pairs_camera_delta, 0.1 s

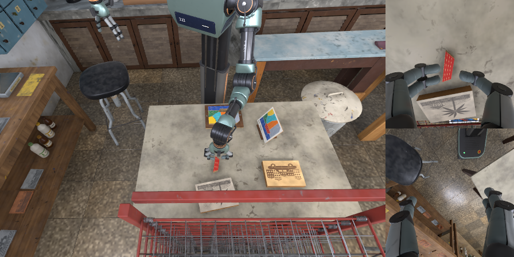R -424 -487 1007, 5 56 83, 84 42 -33, 126, tips 0 -75 146, 12 74 147, -12 74 147. L 125 146 989, 5 55 83, 99 7 -10, 32, tips 0 25 129, 12 -24 130, -12 -24 131. Base. Camera 968, -5 -56 -83

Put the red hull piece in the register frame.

R: position x=+0 y=+0 z=+0 | L: position x=-2 y=+11 z=-6 rotation rx=-0.4 ry=+2.1 rz=+3.4 grip=-1 thumb thumb_x=+0 thumb_y=+0 thumb_z=+0 index index_x=+0 index_y=+0 index_z=+0 middle middle_x=+0 middle_y=+0 middle_z=+0 | base forward=+0 left=+0 turn_left=+0.0
